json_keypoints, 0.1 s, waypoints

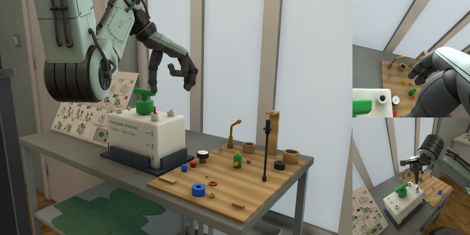R 217 457 252, 4 2 -100, 93 37 5, 84, tips 20 2 149, 31 107 150, 8 104 150, -13 48 80. Base. Camera 301 -458 385, -7 97 -24, 100 7 -1
{"arm": {"points": [212.2, 454.6, 371.5, 168.9, 437.7, 249.2, 265.8, 476.2, 254.1], "thumb": [19.8, 2.0, 149.2], "index": [30.7, 106.9, 150.0], "middle": [8.2, 104.0, 150.3], "ring": [-13.3, 48.5, 79.6]}, "base": [0.0, 0.0, 0.000]}

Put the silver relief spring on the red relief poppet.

{"arm": {"points": [241.6, 477.0, 361.5, 208.4, 463.6, 240.1, 283.2, 494.6, 243.2], "thumb": [19.9, 13.5, 149.1], "index": [30.7, 92.8, 150.0], "middle": [8.2, 89.5, 150.1], "ring": [-13.4, 49.0, 78.0]}}
